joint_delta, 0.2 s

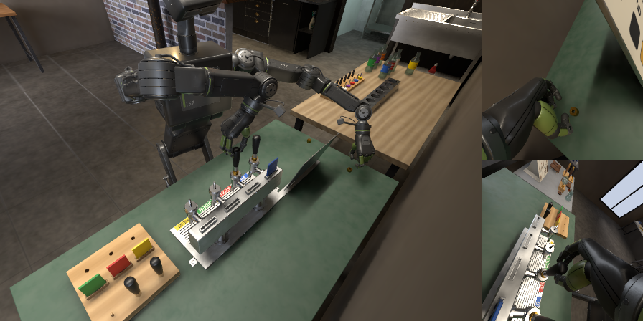R joints 117 -1 -104 93 -66 111 -4, 377 -8 1073, 0 1 -100, 2 -100 -1, 21, tips 14 28 124, 24 65 125, 6 64 125, -10 42 56, -22 42 51. L joints 51 69 -62 56 117 -52 -59, 500 544 851, 1 -1 -100, -88 47 -1, 19, tips 17 -24 107, 17 -70 108, 6 -44 74, -10 -40 66, -21 -39 60. Torso joints 439. Base. Camera 878 -324 1590, -60 41 -69, 53 85 3

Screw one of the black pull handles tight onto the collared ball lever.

R471492486394620524702486t501504499i500498499m500498499r500500501l501499501 L500500500501501500500501t500500500i501501500m500500500r500500500l500500500 B500500500
